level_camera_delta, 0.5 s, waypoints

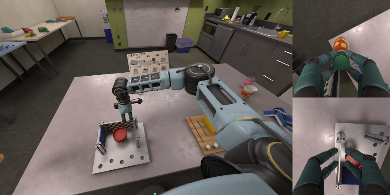R -107 508 353, 0 100 1, 24 1 -97, 15, tips 19 -16 131, 19 16 131, -19 16 131, -19 -16 131. L -611 280 108, 0 100 0, 28 0 96, 16, tips 19 16 130, 19 -16 130, -19 -13 130, -19 12 130. Base. Camera 1425, 0 71 71, 100 0 0

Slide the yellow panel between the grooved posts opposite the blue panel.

R643475505499455500501t500500500i500500500m500500500r500500501 L501498500500500500485t499475487i506536475m507528483r507471483 B500500500
